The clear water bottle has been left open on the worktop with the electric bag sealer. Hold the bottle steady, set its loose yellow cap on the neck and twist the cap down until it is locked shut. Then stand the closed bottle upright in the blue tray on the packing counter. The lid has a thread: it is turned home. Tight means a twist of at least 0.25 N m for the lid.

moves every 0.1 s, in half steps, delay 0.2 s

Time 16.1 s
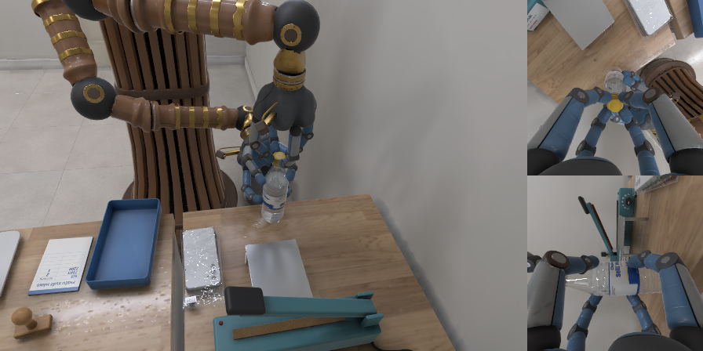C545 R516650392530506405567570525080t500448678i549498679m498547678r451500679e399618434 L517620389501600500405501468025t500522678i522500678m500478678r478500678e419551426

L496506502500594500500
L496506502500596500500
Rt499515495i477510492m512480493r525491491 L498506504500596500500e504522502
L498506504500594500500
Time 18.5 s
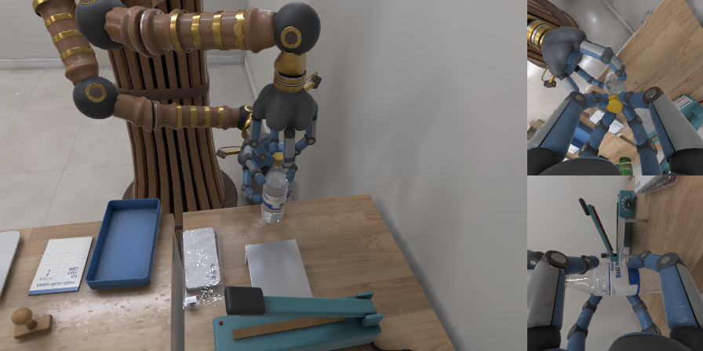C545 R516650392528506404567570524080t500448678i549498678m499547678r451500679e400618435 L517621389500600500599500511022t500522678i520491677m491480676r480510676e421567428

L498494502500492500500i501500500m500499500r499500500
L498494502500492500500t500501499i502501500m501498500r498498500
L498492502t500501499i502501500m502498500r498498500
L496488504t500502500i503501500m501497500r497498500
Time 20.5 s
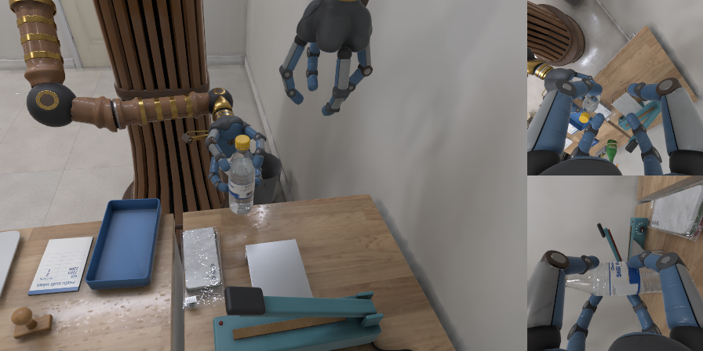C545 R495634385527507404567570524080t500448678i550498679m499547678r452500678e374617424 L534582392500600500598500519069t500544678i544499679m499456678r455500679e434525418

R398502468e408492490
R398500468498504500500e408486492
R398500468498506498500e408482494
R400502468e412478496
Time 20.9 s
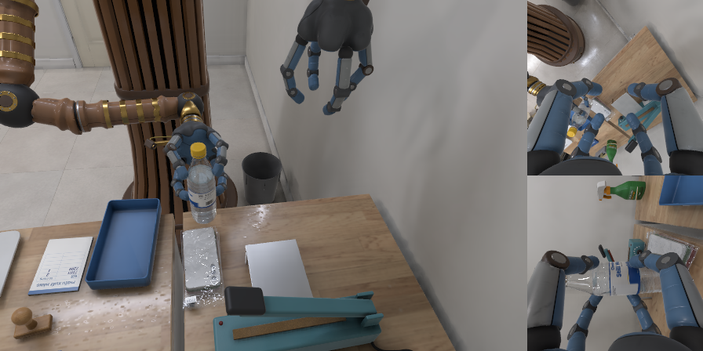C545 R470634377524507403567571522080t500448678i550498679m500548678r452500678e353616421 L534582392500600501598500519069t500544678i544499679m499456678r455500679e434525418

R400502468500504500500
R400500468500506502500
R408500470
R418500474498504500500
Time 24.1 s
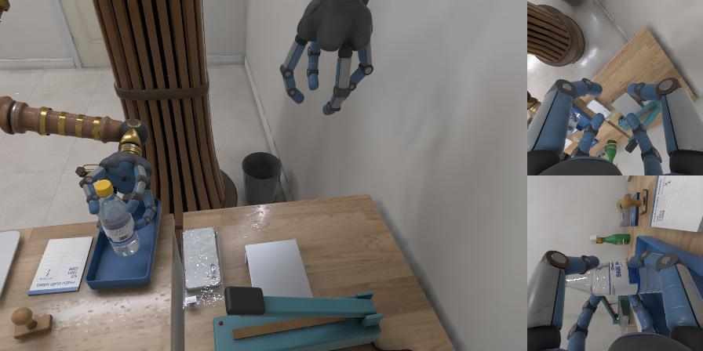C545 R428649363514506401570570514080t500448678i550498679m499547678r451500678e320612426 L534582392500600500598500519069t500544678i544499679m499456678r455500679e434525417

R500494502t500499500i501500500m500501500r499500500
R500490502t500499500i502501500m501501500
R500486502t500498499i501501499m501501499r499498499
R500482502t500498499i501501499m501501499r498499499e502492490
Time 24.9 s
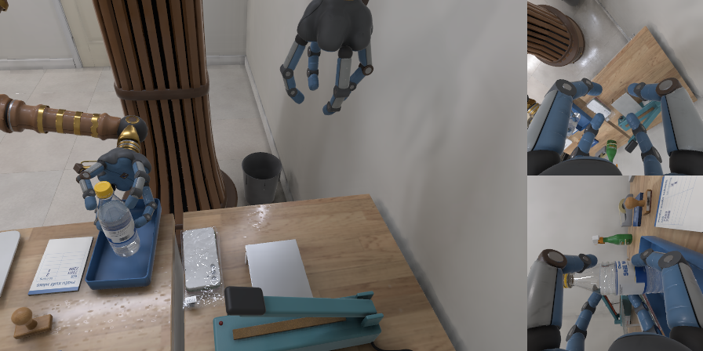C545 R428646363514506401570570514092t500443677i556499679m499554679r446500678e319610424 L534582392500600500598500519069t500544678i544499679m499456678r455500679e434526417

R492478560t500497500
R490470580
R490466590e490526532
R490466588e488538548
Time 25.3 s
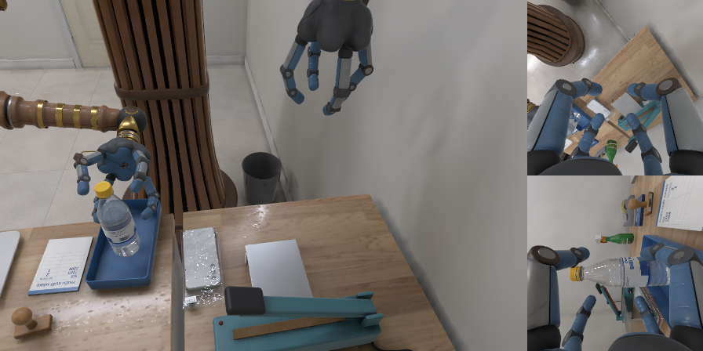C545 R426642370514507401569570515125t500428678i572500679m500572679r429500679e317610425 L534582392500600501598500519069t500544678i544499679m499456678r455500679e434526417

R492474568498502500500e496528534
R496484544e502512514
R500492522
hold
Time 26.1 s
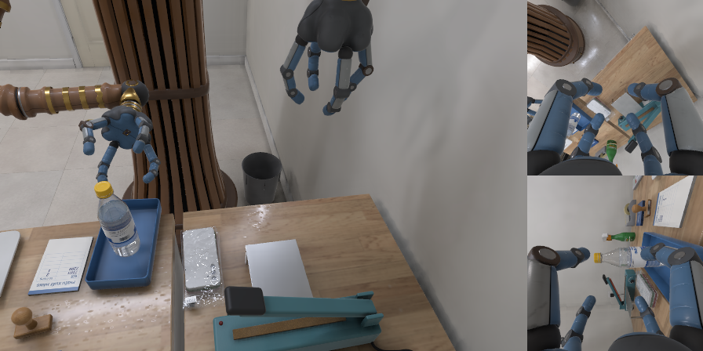C545 R424634390514506401569571514125t500428678i572500679m500573678r429500679e315616433 L534582392500600501598500519069t500544678i544499679m499456678r455500679e434526417

hold
hold
hold
hold
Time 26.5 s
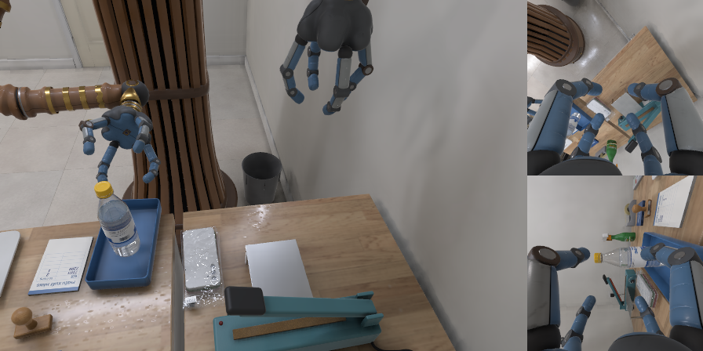C545 R424634391514506401569571514125t500428678i572500679m500573678r429500679e315616433 L534582392500600500598500519069t500544678i544499679m499456678r455500679e434526417

hold
hold
hold
hold
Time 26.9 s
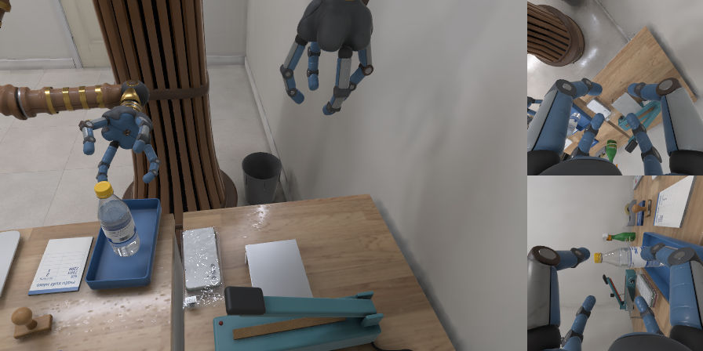C545 R424634390514506401569571514125t500428678i572500679m500573678r429500679e315616433 L534582392500600501598500519069t500544678i544499679m499456678r455500679e434526417

done
